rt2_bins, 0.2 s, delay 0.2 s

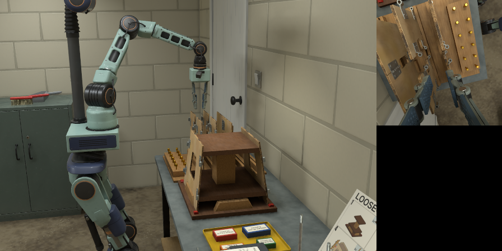R 509 158 324, -1 6 -100, -100 -1 1, 30. Base. Camera 118 -1864 742, 16 96 -25, 99 -17 -2

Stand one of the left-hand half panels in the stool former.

0 123 142 120 125 128 127 200 128 128 128
